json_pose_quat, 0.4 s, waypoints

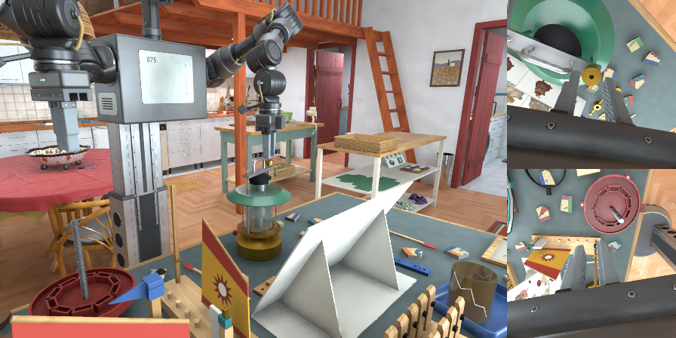R 479 -448 401, 0 0 -100, -99 -10 0, 15. L 505 103 303, 0 0 -100, -29 96 0, 30. Base. Camera 1078 -662 490, -62 75 -24, 77 64 0
{"right": {"position": [0.479, -0.448, 0.401], "rotation": [0.001, -0.743, 0.670, -0.001], "gripper": 0.015}, "left": {"position": [0.505, 0.103, 0.303], "rotation": [0.000, 0.144, -0.990, 0.002], "gripper": 0.030}, "base": [0.000, 0.000, 0.000]}

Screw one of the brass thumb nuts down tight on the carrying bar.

{"left": {"position": [0.505, 0.102, 0.317], "rotation": [0.002, 0.436, -0.900, -0.001], "gripper": 0.035}}
